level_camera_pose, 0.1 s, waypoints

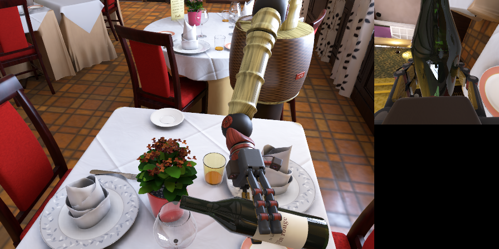R 149 515 345, 7 25 -96, -19 95 24, 69. Camera 712, 0 58 82, 100 1 0
R537629336507525404481595524069

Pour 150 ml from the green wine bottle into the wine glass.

R537625335507526404493596525059
